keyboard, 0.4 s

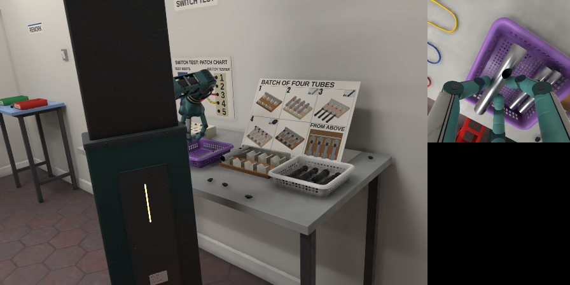R -114 377 1328, -8 99 9, 72 12 -68, 28, tips 0 -24 153, 19 11 152, -19 11 152. Base. Camera 458, -2 29 96, 100 8 0

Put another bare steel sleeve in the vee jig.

> d16 r1 s12 k1 l1 x15
